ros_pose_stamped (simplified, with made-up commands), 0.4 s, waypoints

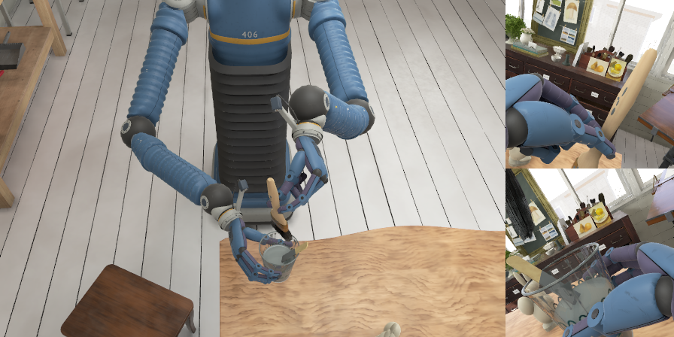R 1025 73 1021, 35 91 -21, 93 -33 13, 82, tips 14 -7 144, 22 92 142, 6 89 142, -10 86 138. L 1043 57 1269, 62 -62 -48, -75 -65 -14, 2, tips 17 -29 145, 15 -55 142, 6 -37 70, -10 -35 58. Camera 1579 9 2014, -65 0 -76, 1 100 -1
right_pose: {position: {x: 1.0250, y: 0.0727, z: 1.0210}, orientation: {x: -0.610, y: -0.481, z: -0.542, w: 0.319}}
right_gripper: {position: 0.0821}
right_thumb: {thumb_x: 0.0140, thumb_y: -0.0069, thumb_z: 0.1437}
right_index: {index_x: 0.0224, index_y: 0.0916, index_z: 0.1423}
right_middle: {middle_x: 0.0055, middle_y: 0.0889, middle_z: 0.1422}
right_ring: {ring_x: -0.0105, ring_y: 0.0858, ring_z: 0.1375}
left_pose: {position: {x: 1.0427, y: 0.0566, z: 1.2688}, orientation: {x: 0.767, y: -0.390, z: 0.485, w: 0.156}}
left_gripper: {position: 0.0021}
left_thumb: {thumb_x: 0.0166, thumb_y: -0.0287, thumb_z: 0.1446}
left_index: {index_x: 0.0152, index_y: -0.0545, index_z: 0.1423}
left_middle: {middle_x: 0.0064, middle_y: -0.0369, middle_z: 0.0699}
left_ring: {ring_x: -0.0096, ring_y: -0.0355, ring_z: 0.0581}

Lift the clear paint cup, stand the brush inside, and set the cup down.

right_pose: {position: {x: 1.0248, y: 0.0722, z: 1.0206}, orientation: {x: -0.610, y: -0.481, z: -0.543, w: 0.319}}
right_gripper: {position: 0.0671}
right_thumb: {thumb_x: 0.0153, thumb_y: 0.0055, thumb_z: 0.1463}
right_index: {index_x: 0.0220, index_y: 0.0840, index_z: 0.1421}
right_middle: {middle_x: 0.0058, middle_y: 0.0841, middle_z: 0.1417}
right_ring: {ring_x: -0.0103, ring_y: 0.0851, ring_z: 0.1373}
left_pose: {position: {x: 1.0458, y: 0.0517, z: 1.2686}, orientation: {x: 0.767, y: -0.388, z: 0.487, w: 0.156}}
left_gripper: {position: 0.0000}
left_thumb: {thumb_x: 0.0194, thumb_y: -0.0664, thumb_z: 0.1384}
left_index: {index_x: 0.0204, index_y: -0.0197, index_z: 0.1222}
left_middle: {middle_x: 0.0064, middle_y: -0.0369, middle_z: 0.0659}
left_ring: {ring_x: -0.0097, ring_y: -0.0355, ring_z: 0.0581}
